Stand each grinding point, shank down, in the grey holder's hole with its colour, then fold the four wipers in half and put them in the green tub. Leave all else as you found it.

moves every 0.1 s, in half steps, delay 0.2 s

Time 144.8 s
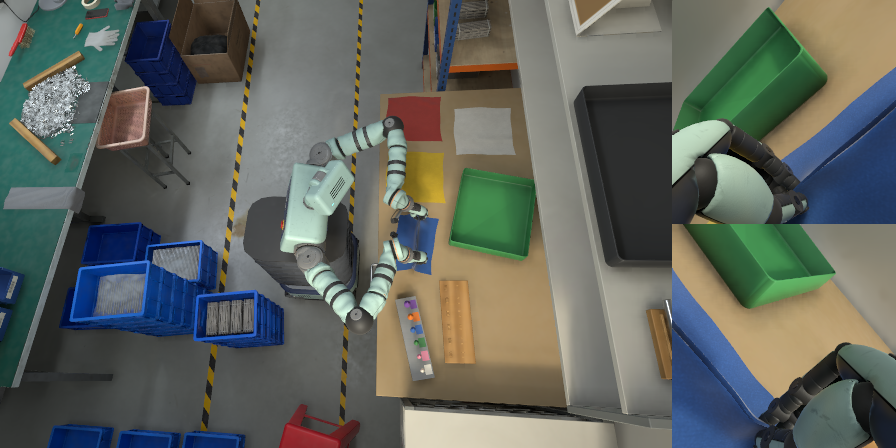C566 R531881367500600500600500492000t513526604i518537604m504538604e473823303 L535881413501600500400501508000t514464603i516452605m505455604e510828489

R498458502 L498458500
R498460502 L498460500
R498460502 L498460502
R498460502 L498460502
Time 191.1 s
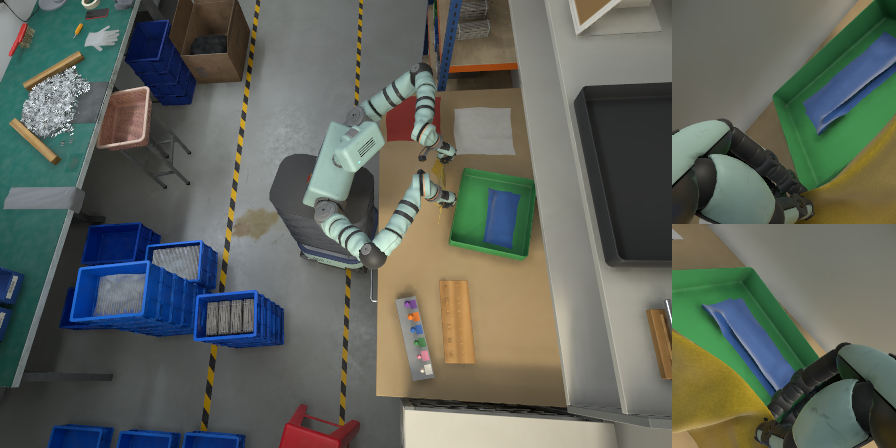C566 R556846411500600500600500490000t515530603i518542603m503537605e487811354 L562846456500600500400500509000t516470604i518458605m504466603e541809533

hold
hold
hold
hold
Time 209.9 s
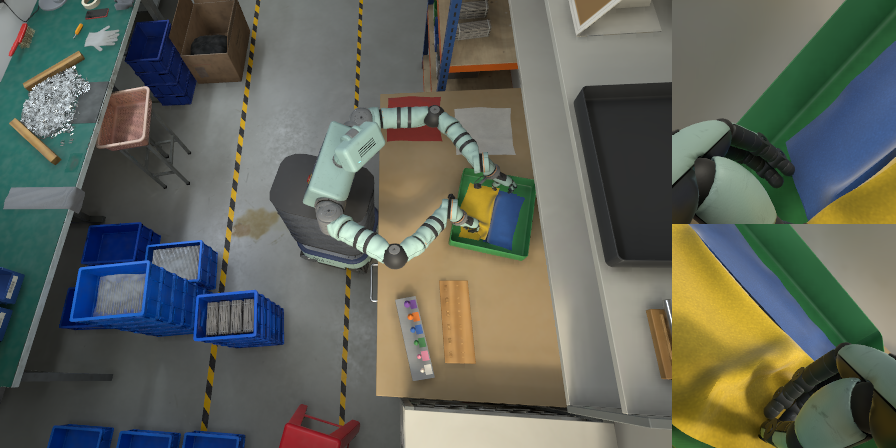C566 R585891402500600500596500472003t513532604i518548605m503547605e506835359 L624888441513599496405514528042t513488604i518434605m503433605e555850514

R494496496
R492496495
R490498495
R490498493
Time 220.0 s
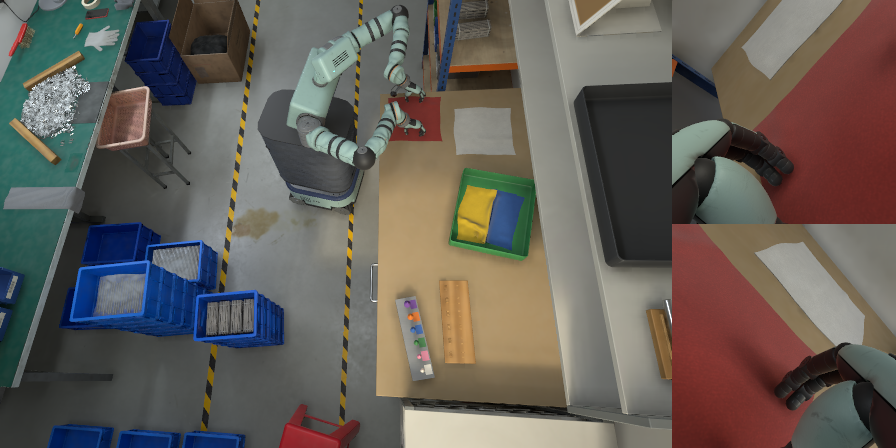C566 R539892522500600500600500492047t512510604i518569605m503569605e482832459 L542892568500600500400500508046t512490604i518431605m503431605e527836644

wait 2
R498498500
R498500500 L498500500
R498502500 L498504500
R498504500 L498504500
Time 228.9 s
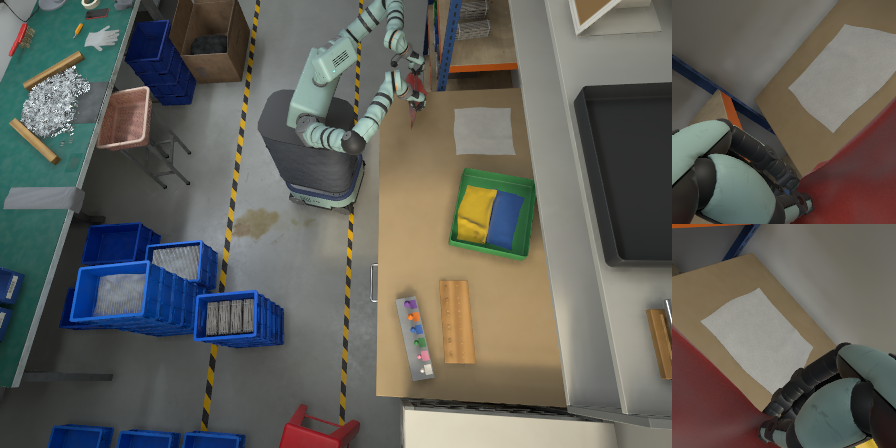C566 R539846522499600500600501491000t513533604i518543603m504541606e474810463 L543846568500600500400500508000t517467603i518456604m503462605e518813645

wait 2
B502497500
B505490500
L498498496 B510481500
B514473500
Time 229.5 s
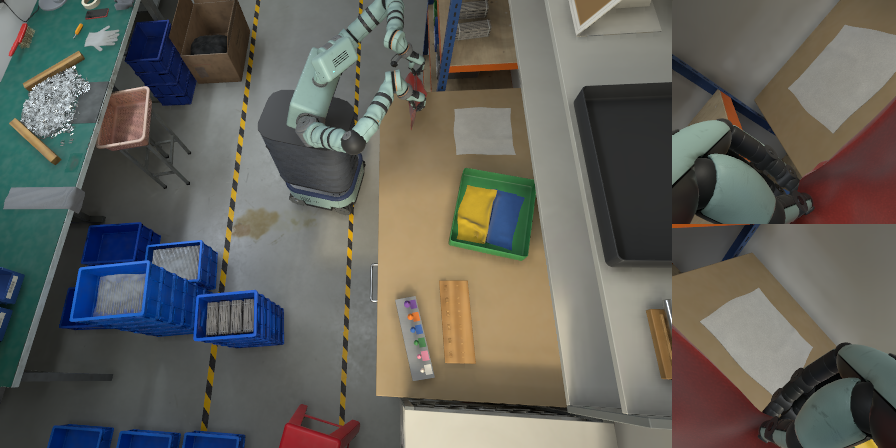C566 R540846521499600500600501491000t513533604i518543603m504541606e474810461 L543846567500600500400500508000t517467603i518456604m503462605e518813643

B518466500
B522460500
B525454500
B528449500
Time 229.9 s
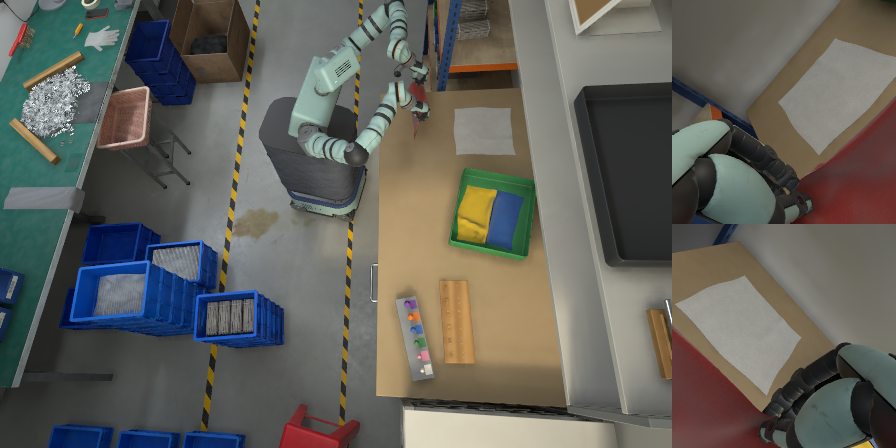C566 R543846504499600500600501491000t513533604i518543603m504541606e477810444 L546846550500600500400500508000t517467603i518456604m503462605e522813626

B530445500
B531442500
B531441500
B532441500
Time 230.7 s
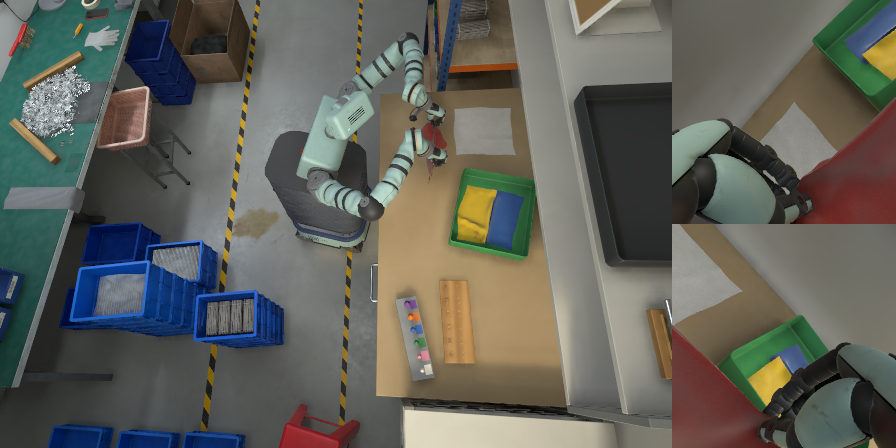C566 R555846448499600500600501492000t513533604i518543603m504541606e489810389 L558846494500600500400500508000t517467603i518456604m503462605e533813571

B523457500
B519464500
B515471500
B512478500
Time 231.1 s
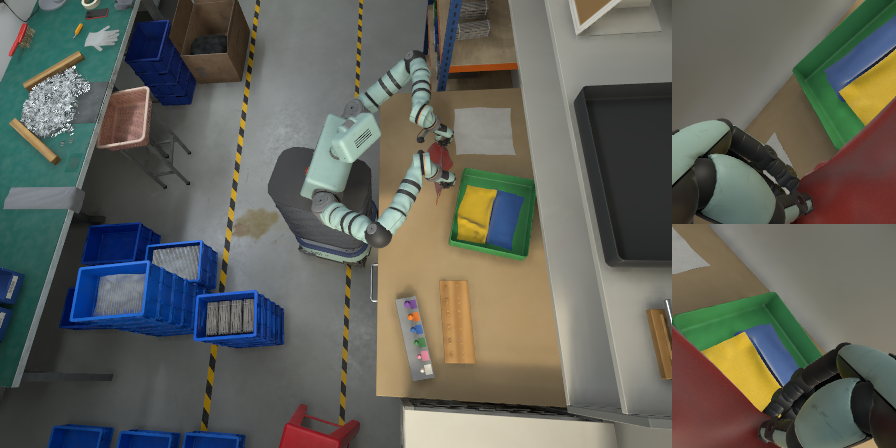C566 R559846426499600501600501492000t513533604i518543603m504541606e493810368 L562846472500600501400500508000t517467603i518456604m503462605e537813550

B508487500
B503495500
hold
hold
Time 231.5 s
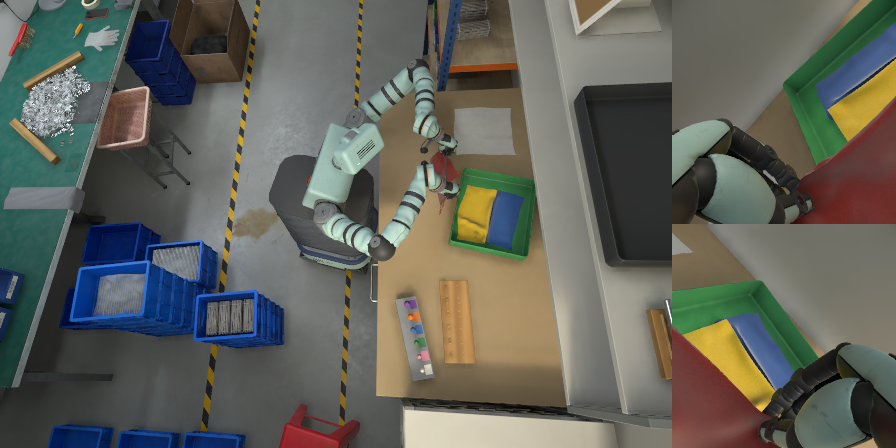C566 R561846419499600501600501492000t513533604i518543603m504541606e495810360 L564846465500600501400500508000t517467603i518456604m503462605e539813542

hold
hold
hold
hold
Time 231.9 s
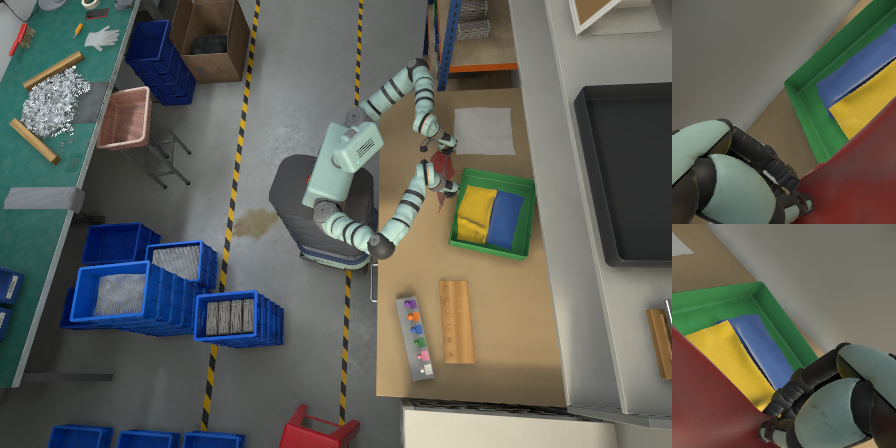C566 R560846420499600500600501491000t513533604i518543603m504541606e495810360 L564846466500600500400500508000t517467603i518456604m503462605e539813542

hold
hold
hold
hold
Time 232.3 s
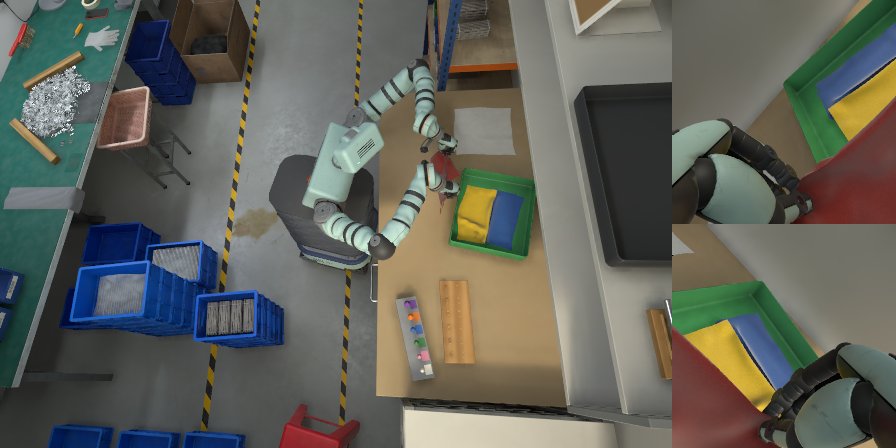C566 R560846420499600500600501492000t513533604i518543603m504541606e495810360 L564846466500600500400500508000t517467603i518456604m503462605e539813542

hold
hold
hold
hold
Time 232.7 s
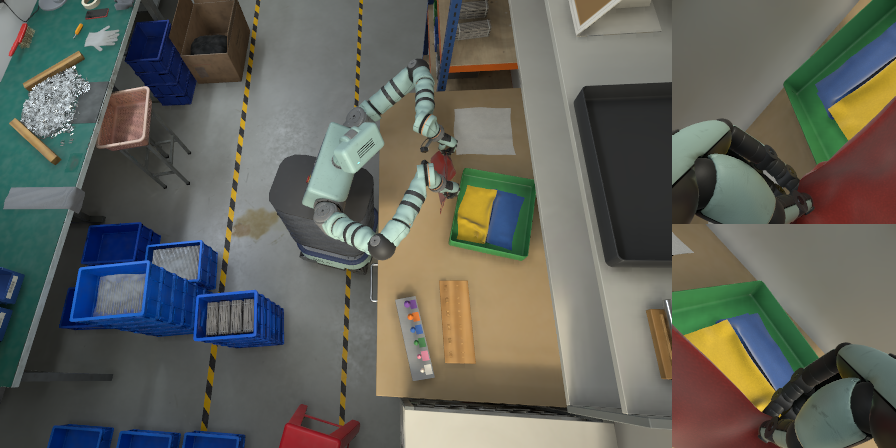C566 R561846420499600500600501492000t513533604i518543603m504541606e495810360 L564846466500600500400500508000t517467603i518456604m503462605e539813542

hold
hold
hold
hold
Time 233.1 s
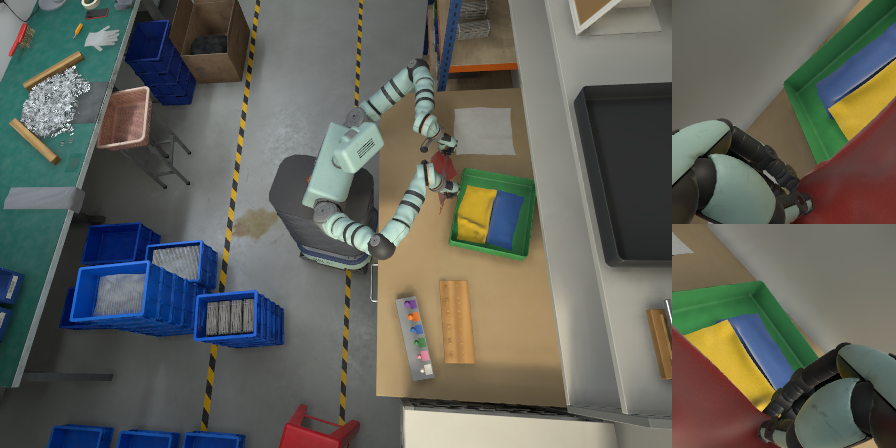C566 R560846420499600500600501492000t513533604i518543603m504541606e495810360 L564846466500600500400500508000t517467603i518456604m503462605e539813542

hold
hold
hold
hold
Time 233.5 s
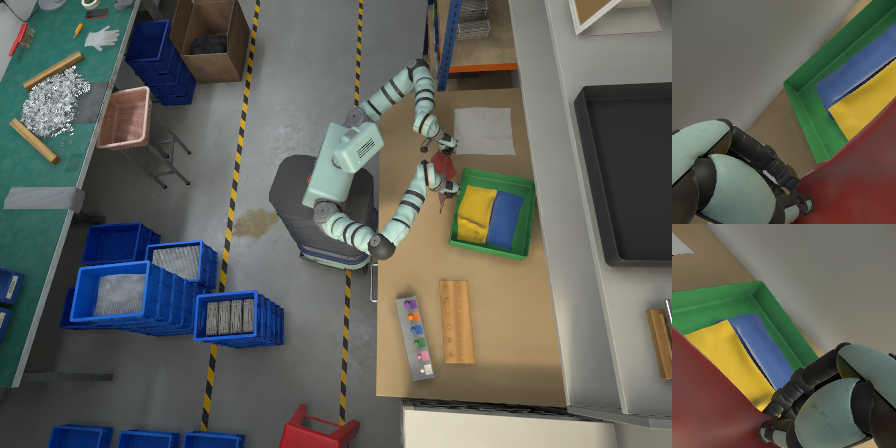C566 R560846420499600500600501492000t513533604i518543603m504541606e495810360 L564846466500600500400500508000t517467603i518456604m503462605e539813542

hold
hold
hold
hold
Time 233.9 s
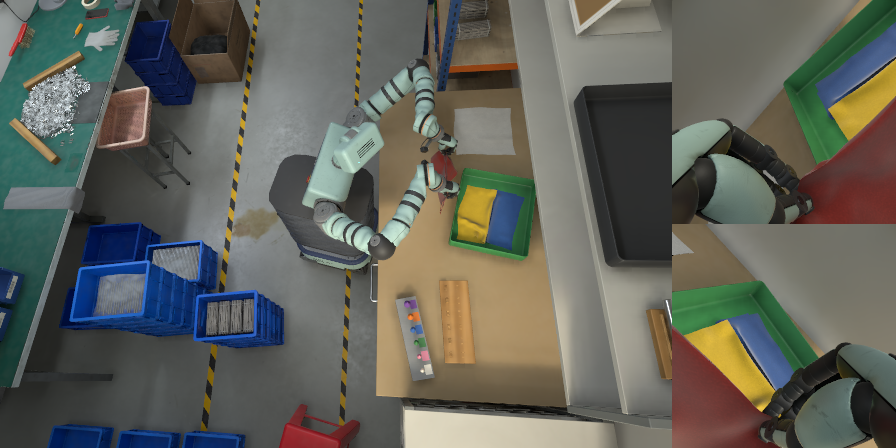C566 R560846420499600500600501492000t513533604i518543603m504541606e495810360 L564846466500600500400500508000t517467603i518456604m503462605e539813542

hold
hold
hold
hold
hold
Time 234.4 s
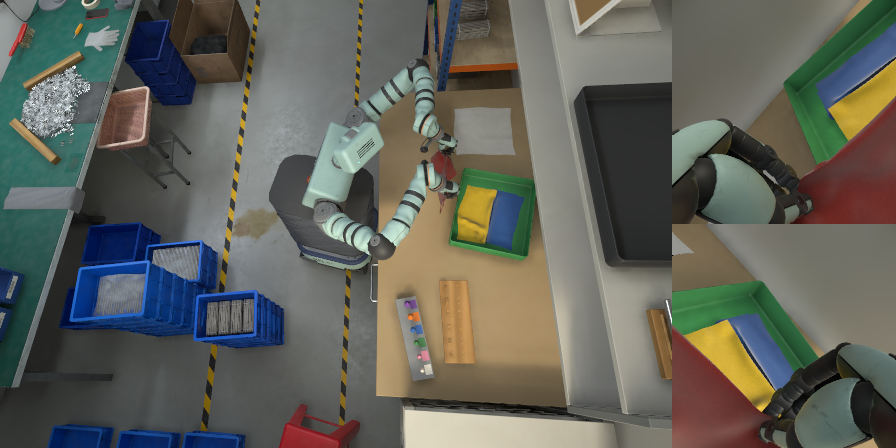C566 R560846420499600500600501492000t513533604i518543603m504541606e495810360 L564846466500600500400500508000t517467603i518456604m503462605e539813542

hold
R500496496500502498500 L502496498
R507496492500504498500 L509496493500502498500
R515494487498506496500 L519494487500506496500
R522494479498508494500 L529494482498508496500
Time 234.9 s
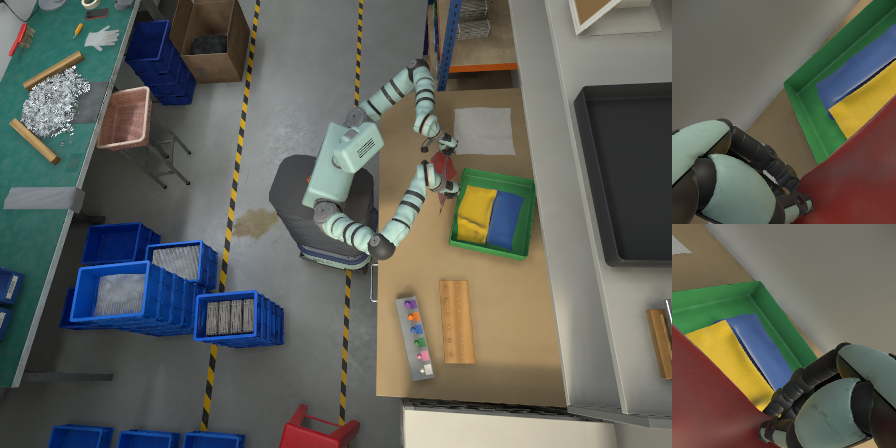C566 R561846419500600500600500490000t513533604i518543603m504541606e495810360 L565846465500600500400500509000t517467603i518456604m503462605e539814542

R528494474499512492500 L538494479498508494500
R532492470499514492500 L540492475499510492500
R534492470499512492500 L542492475499512492500
R534494472499512490500 L542494475499512492500
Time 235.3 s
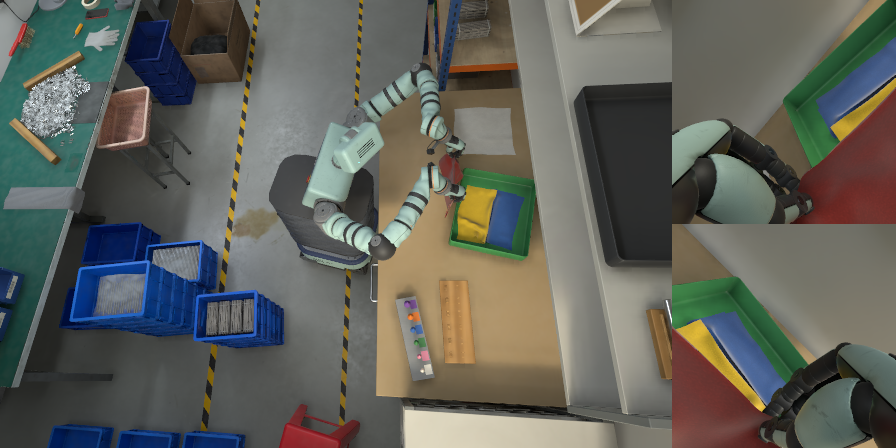C566 R568845414505600499598495482000t513533604i518543603m504541606e496811360 L573845461504600499401504515000t517467603i518456604m503462605e543817538

R534494472497512490500 L542492475499510492500
R534496472497510490500 L544494477498510494500
R536498474499506490500 L544494477497508492500
R538500477499504490500 L544496477497508490500
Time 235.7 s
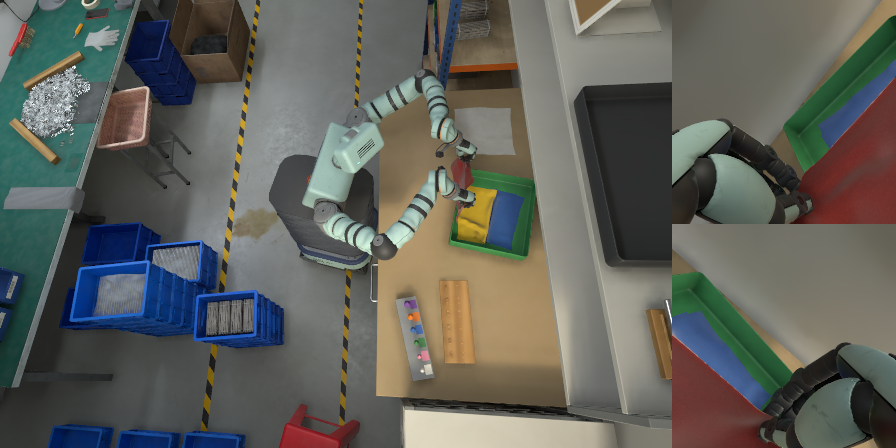C566 R577844408512599497596488474000t513533604i518543603m504541606e497813361 L584844455508600498403509523000t517467603i518456604m503462605e546821533

R538504479497502490500 L544498477499506490500
R537504481497500492500 L544500479499504492500
R538504479497500492500 L544504479497502490500
R539504481497500490500 L544504479497500490500
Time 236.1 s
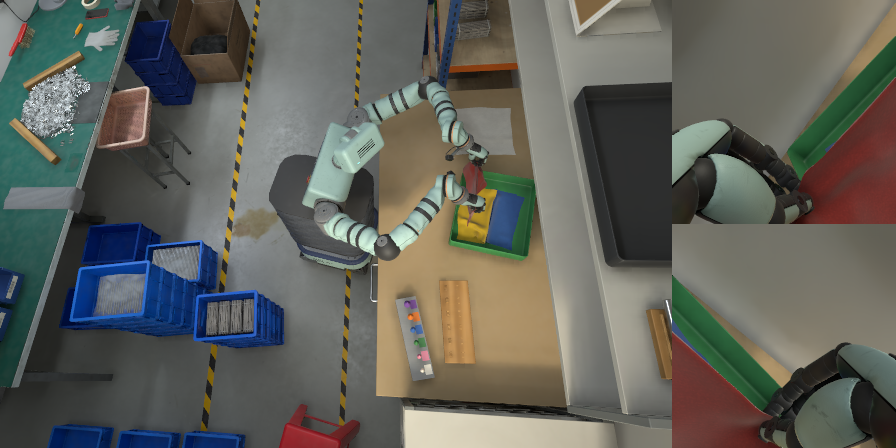C566 R586846403517598495594482472000t513533604i518543603m504541606e500816362 L594845449514599496405515528000t517467603i518456604m503462605e549825528

R539506481497500490500 L544504479497500490500
R537504481499500490500 L544506479497500488500
R537504481499500490500 L544506479497500488500
R539504481497500490500 L544506479497500490500
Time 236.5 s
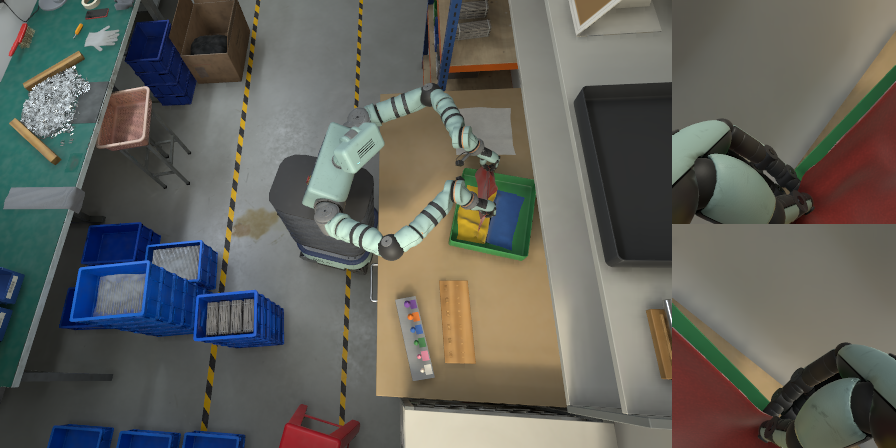C566 R595847398524597493593475472000t513533604i518543603m504541606e503820363 L605846444521598494406522527000t517467603i518456604m503462605e551829522

R539508483497500490500 L543506481495500490500
R539508483497500490500 L543506481495500488500
R537508485497500490500 L543506481497500488500
R537510487497500490500 L543508483497500488500
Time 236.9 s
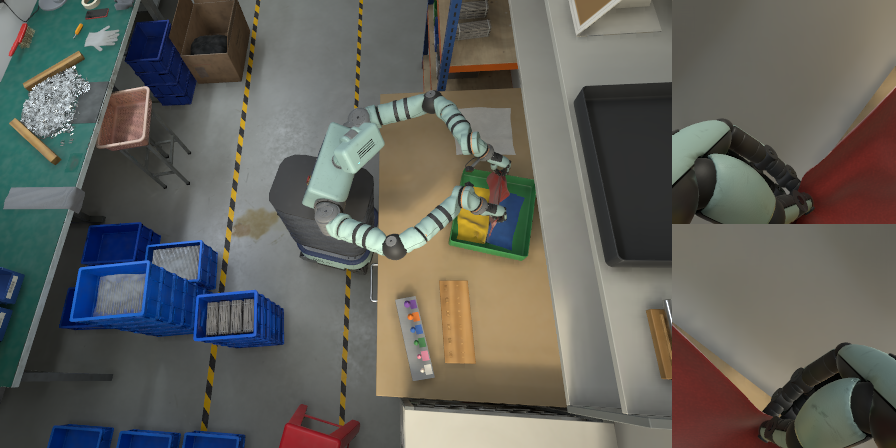C566 R605849394531595491591468473000t513533604i518543603m504541606e507825365 L615849439528596492408530527000t517467603i518456604m503462605e553833516

R539510489497500488500 L543512485497500488500
R539512487497500488500 L543514485497500486500
R539512489497500488500e516522523 L543514485495500486500
R537514489497500488500e520520527 L543514487495500488500
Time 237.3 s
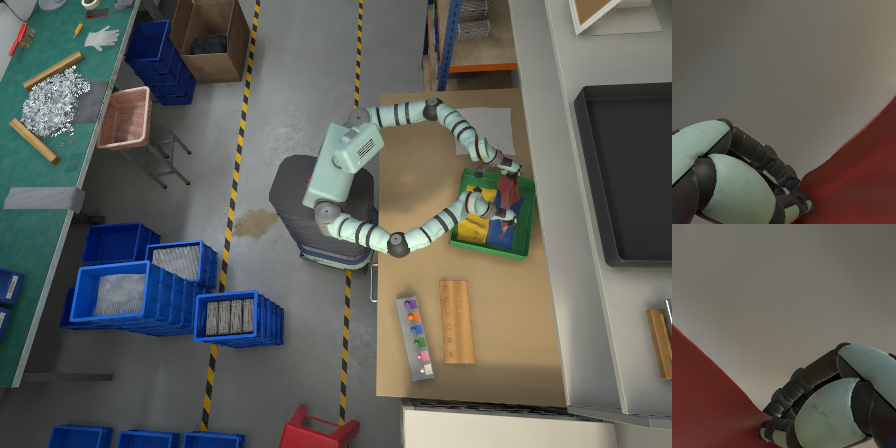C566 R615852390538592489588461474000t513533604i518543603m504541606e510829368 L626852435537593490411538526000t517467603i518456604m503462605e553837510

R537514489497500488500 L543514489497502488500
R537514491497500488500 L541514487497502486500
R533512490497500490500 L539514489495500488500
R529510490497500492500 L533512492497500490500
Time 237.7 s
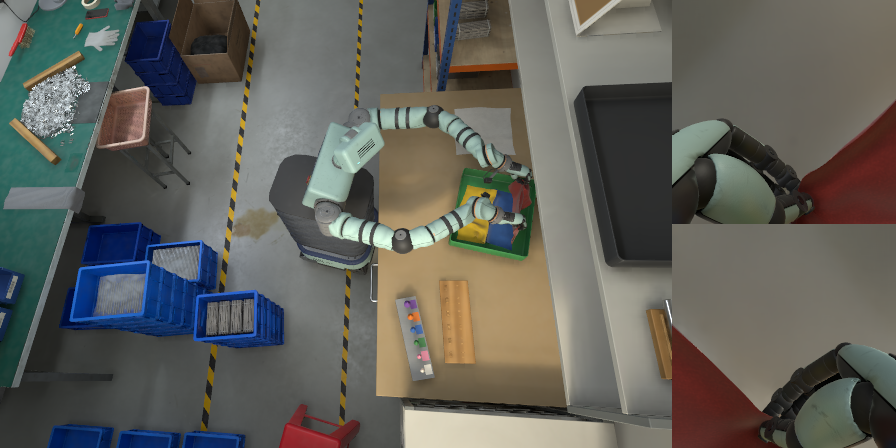C566 R624856388545588487584453475000t513533604i518543603m504541606e514833374 L637855432545589487415546526000t517467603i518456604m503462605e553840504

R519506493498500494500 L521508493499500492500
R508502499498500496500 L510502497
hold
R494496500500500498500 L496496502498500498500
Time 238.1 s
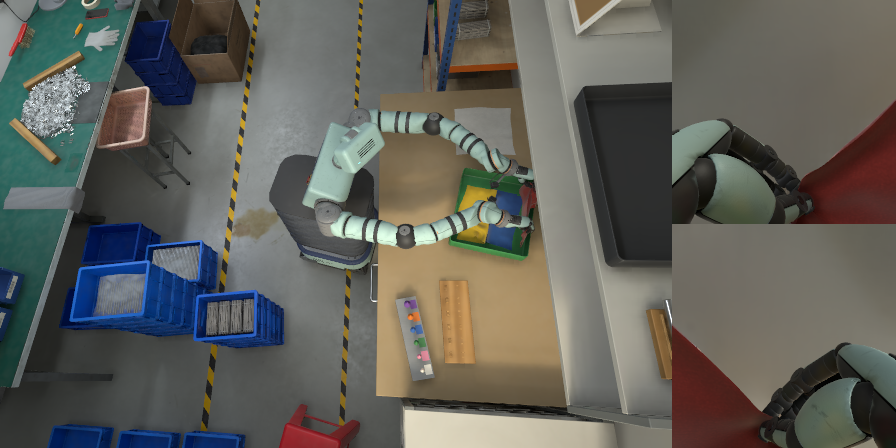C566 R630858386549586486582449476000t513533604i518543603m504541606e516837379 L643858430549586486417551525000t517467603i518456604m503462605e553842498

R494496500
hold
hold
hold
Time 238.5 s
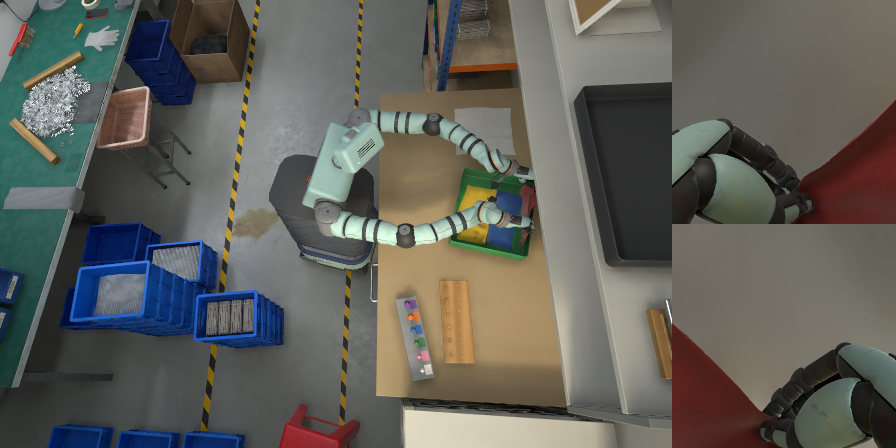C566 R630858386550586486582448476000t513533604i518543603m504541606e516837378 L643858430550586485418552524000t517467603i518456604m503462605e553842498

R492498501 L494496502
L492496501
R492496501
hold
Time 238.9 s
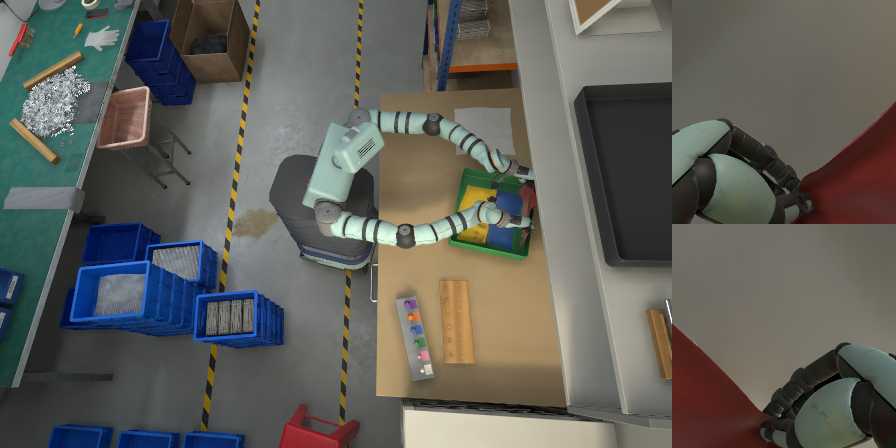C566 R630858386550586486582448475000t513533604i518543603m504541606e516837378 L643858430550586485418552524000t517467603i518456604m503462605e553842499

hold
hold
hold
hold
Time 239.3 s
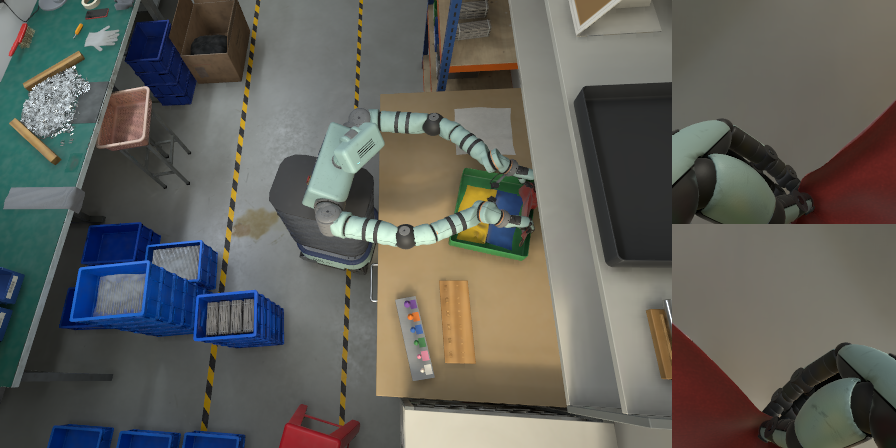C566 R630858386550586486582448475000t513533604i518543603m504541606e516837378 L643858430550586485418552524000t517467603i518456604m503462605e553843499

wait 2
R494500502 L496500502
R494504502 L494504502
R494508500 L494508504
R492512501500500502500 L494512504502500502500
R490516503 L492516503
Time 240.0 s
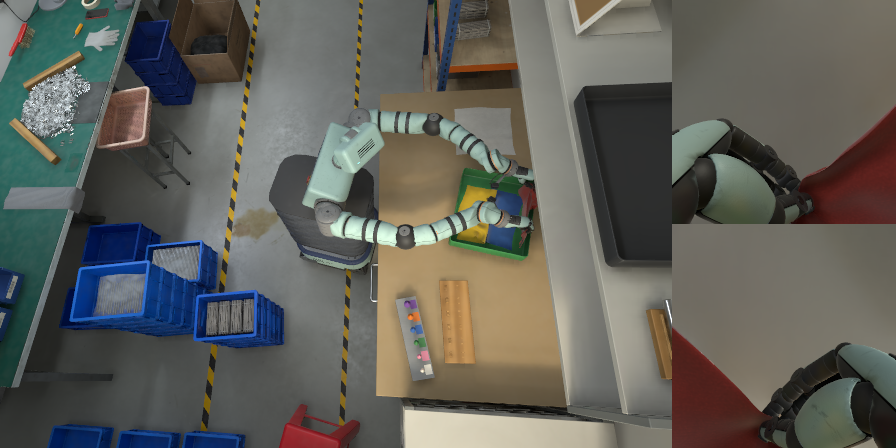C566 R629859386550586486582448476000t513533604i518543603m504541606e516837377 L643859430550586485418552524000t517467603i518456604m503462605e553843499

R488516503502500502500 L488516503500500502500
R486514503 L484514505500500502500
R482512505500500504500 L481510507502500504500
R478510504500500504500 L479510507
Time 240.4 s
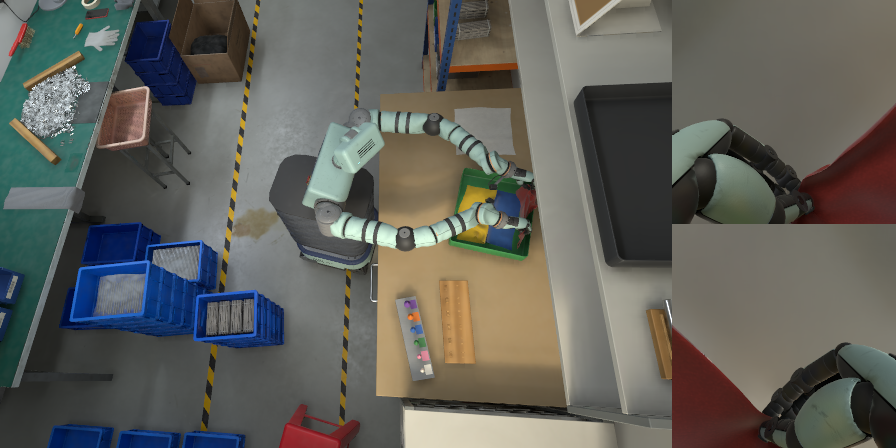C566 R628863387548587486583450475000t513533604i518543603m504541606e515839375 L641863431548587486417550525000t517467603i518456604m503462605e553845501

R475508506502500504500 L477510506502500504500
R475508506502500504500 L477508508
R477508506502500504500 L477506506500500504500e501500512
R477508506502500504500e496498494 L477508506502500504500
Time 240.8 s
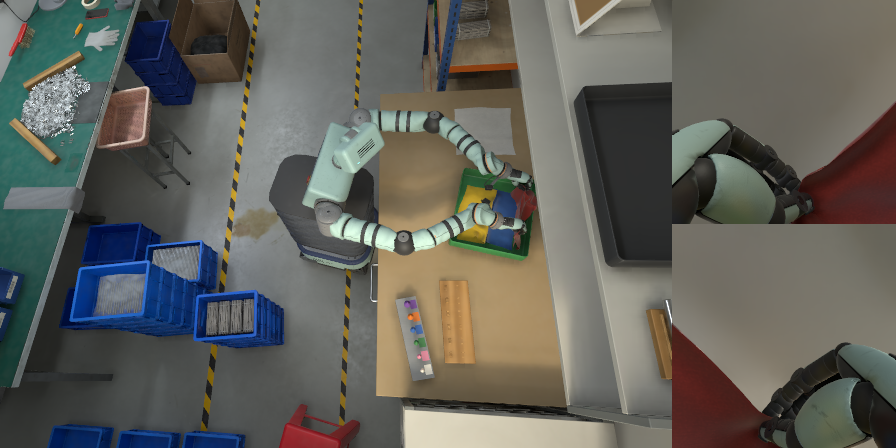C566 R624866388546588487584452475000t513533604i518543603m504541606e514839371 L637866432546588487416547525000t517467603i518456604m503462605e554847506

R477508506 L477508506502500504500
R477508506502500504500 L477510506500500504500
R480512505 L479512507500500504500
R482512505500500504500 L481512507502500504500
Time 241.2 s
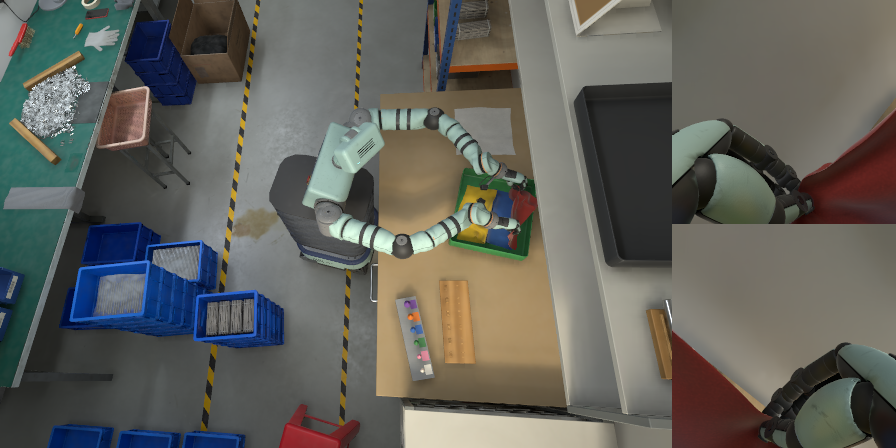C566 R620869389543589487585455474000t513533604i518543603m504541606e512838368 L633869433543589487414545525000t517467603i518456604m503462605e554846509

R480512505500500504500 L482512505
R479510507502500504500 L480510505502500504500
R479510507 L479510507
R480512505502500502500 L479512507502500504500
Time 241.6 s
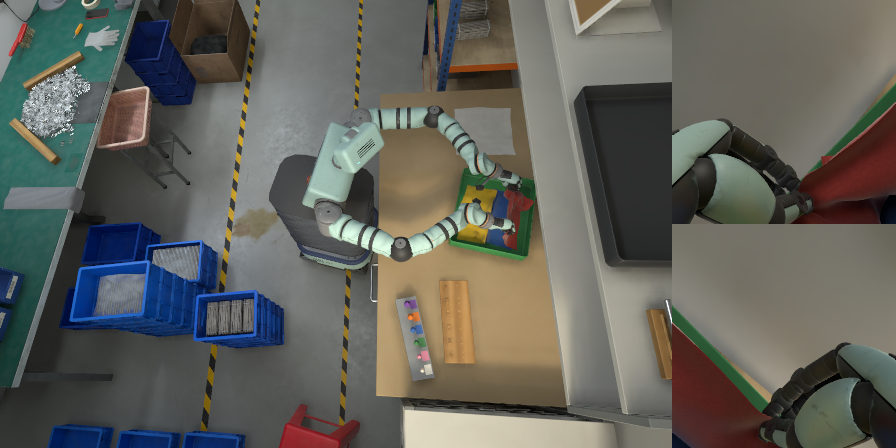C566 R616872390541591488587458474000t513533604i518543603m504541606e511838365 L629872434541590488413543525000t517467603i518456604m503462605e555848512

R482512505502500504500 L481514507
R482512505 L482512505500500502500
R481514507500500502500 L482512505500500502500
R481514507500500502500 L482514505502500504500
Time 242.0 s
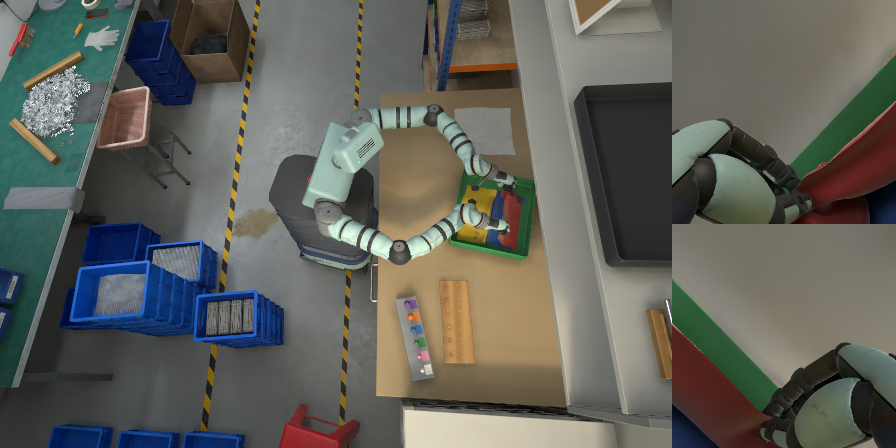C566 R612876391539592489588460474000t513533604i518543603m504541606e510839363 L625876436539592489412540526000t517467603i518456604m503462605e555849515

R482514505500500504500 L482514505
R484514503502500504500 L484514505500500502500
R484514505 L484514505500500504500
R484514505500500504500e500504500 L484516505502500504500
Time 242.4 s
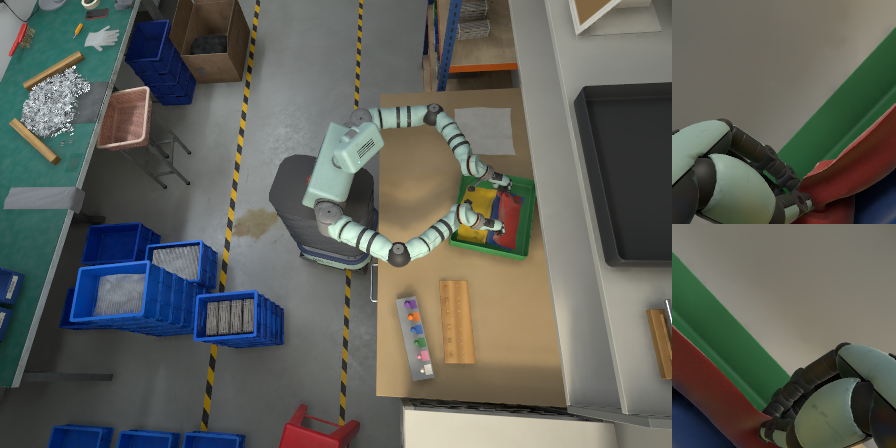C566 R608880392537592489589462474000t513533604i518543603m504541606e509841361 L622879437537592489411538526000t517467603i518456604m503462605e555851517

R486516505502500504500e502502502 L486516505502500504500
R488514505502500504500 L488512505
R488510503 L488510503502500502500
R490506501500500502500 L490506501
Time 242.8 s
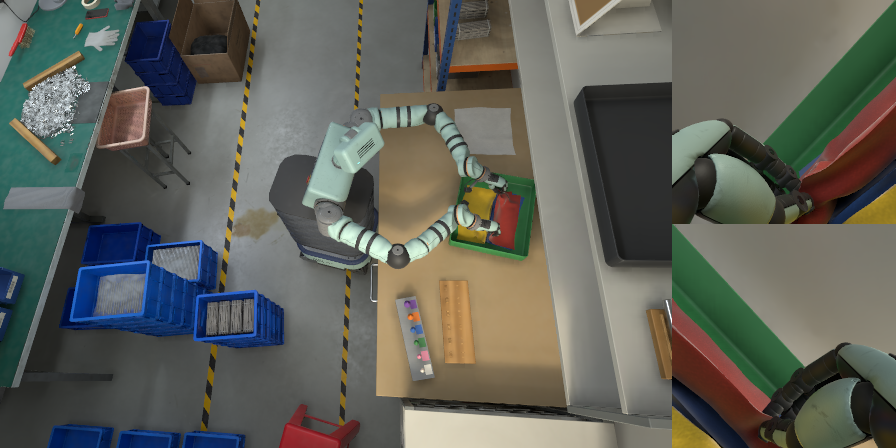C566 R606884393534593490589464473000t513533604i518543603m504541606e508841361 L619884438534593490410536526000t517467603i518456604m503462605e555853518

R494502502 L494504502500500502500
R496500502 L496500502
hold
hold
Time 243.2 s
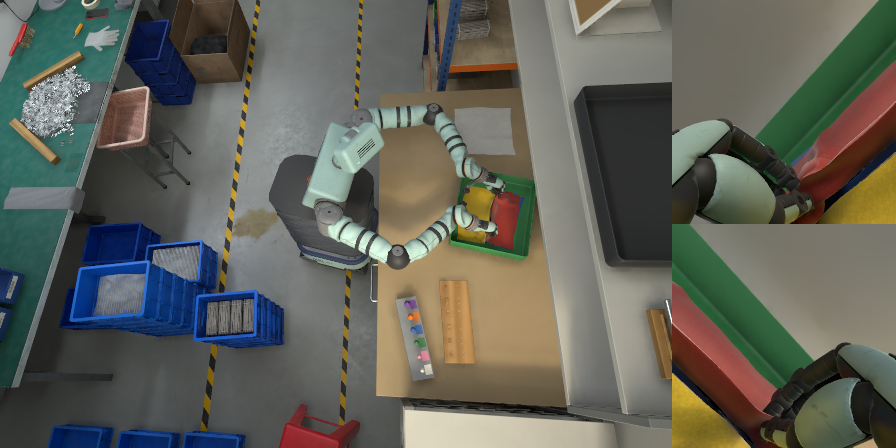C566 R604886394533594490590466473000t513533604i518543603m504541606e508841360 L618886438533594491410534526000t517467603i518456604m503462605e555853519

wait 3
R500496500 L498496500
L500496500
hold
hold
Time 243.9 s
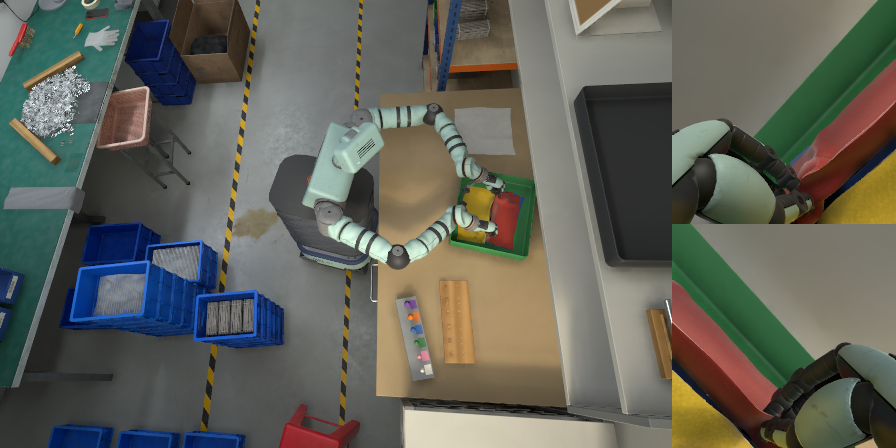C566 R605886393533594490590466473000t513533604i518543603m504541606e508841360 L618886438533594490410534526000t517467603i518456604m503462605e555853518

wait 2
Rt504528485i498487493m500489493 Lt499474487i498517491m501509494
Rt502517493i499494498m500496497 Lt498485494i499509496m501501497
Rt500502499i499502501m499504499 Lt496498500i500499500m500492500
Rt499497501i499505502m499507500 Lt495503501i500496501m499490500
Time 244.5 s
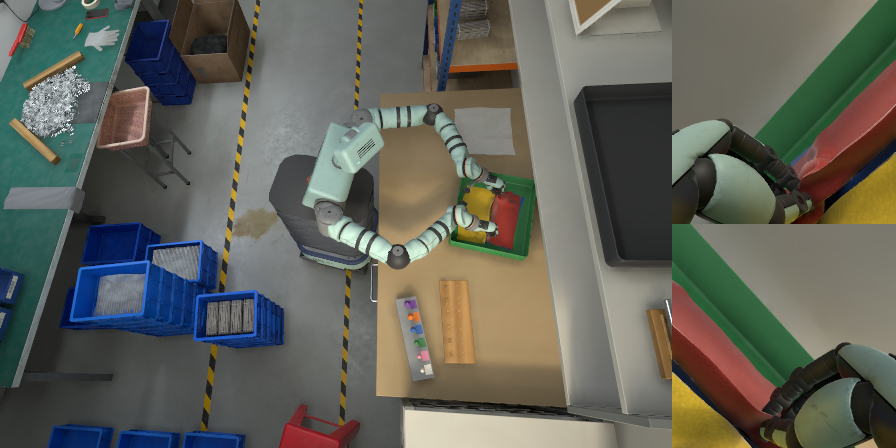C566 R605886393533594490590466473000t514534604i520543603m504541606e508841360 L618886438533594490410534526000t518467603i518456605m504461605e555853518

Rt499495501i499504502m499507500 Lt495503501i500496501m499492500
Ri499503501m500505500 Lt496503501
R498494502t500495500i499504500m500504500 Lt499504500i500496500m500496500
R496494502t500497500 L496494500t500503500
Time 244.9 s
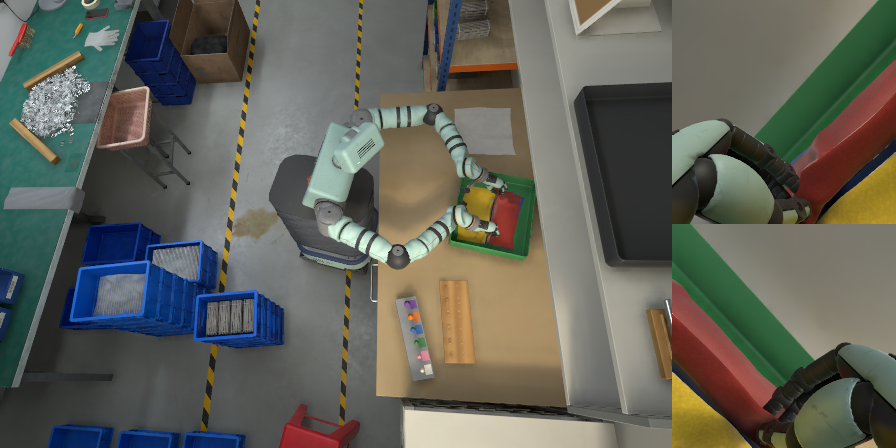C566 R605886393533594490590466473006t513530605i518549606m503549605e508841360 L618886438533594490410534526006t513470604i518451606m503451605e555853518

R496494502t500496500i500504500m500503500 Lt501505500i500496500m500496500
R496492500t500497500i500503500m500503500 L496492502i500497500
R494490500t500496500i500504500m500504500 L494492502t500505500i500496500m500496500
R494490502t500496500i500504500m500504500 L494490502i500496500m500496500
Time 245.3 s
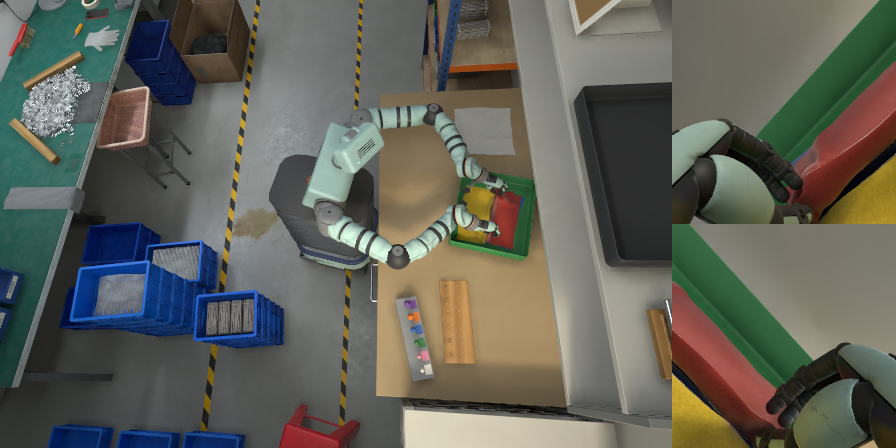C566 R604885394533594490590466473014t513526605i517553606m503552605e508841360 L618885438533594490410534526015t513474604i518447605m503447605e555853519

R494488502t500496500i500504500m500504500 L494488502t500504500i500496500m500496500
R494486502t500495500i500504500m500505500 L494486502t500504500i500496500m500496500
R494484502i500503500 L494484502t500504500i500496500m500496500
R494484502t500495500i500505500m500505500 L494482504t500505500i500495500m500496500
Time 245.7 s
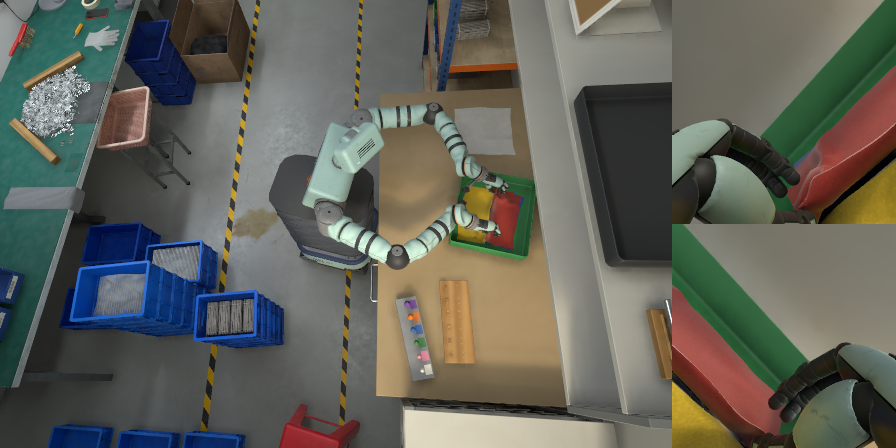C566 R604883394533594490590466473024t513521605i517558605m503558605e508840360 L617883438533594491410534526024t513479604i518442605m503442605e555852519

R492482501 L492480503m500496500e500488500
R492480503t500495500i500505500m500505500 L492480501t500505500i500496500m500496500
R494482504m500503500 L494482502t500504500i500496500m500496500
R496484502t500496500i500504500m500504500 L496484502t500504500i500496500m500496500
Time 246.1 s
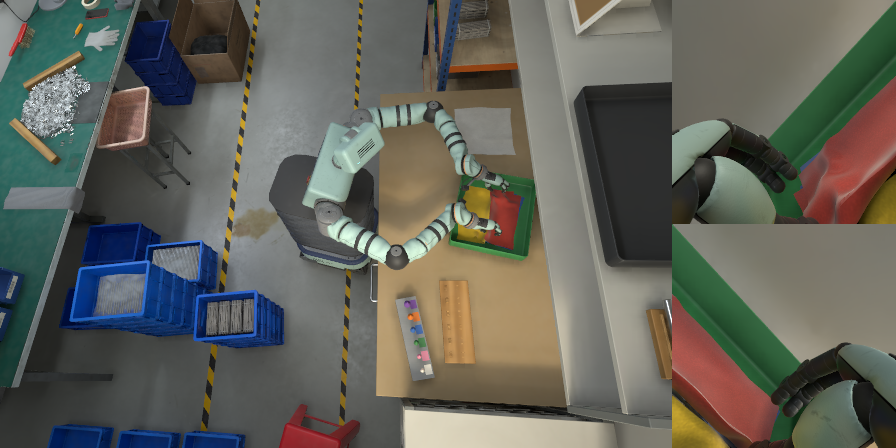C566 R603880394533594490590466473034t512516605i518563606m503563605e507838359 L616880438533594490410534526034t512484604i518437605m503437605e555850520

R496488500 L496488502
hold
hold
L498496500
